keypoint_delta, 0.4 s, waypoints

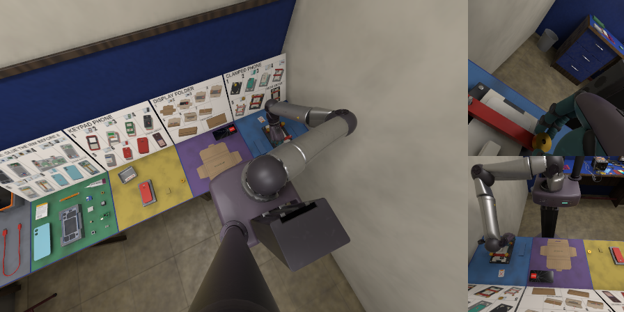R 262 875 436, 2 100 -3, 40 -4 -92, 17, tips 15 31 124, 24 62 126, 6 64 126, -10 42 56, -22 41 51. Base. Camera 932, 0 93 36, 100 0 0

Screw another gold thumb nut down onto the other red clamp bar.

R505499501518500483464501515t501513496i498492498m500491496r500500500l501499500 B500500500
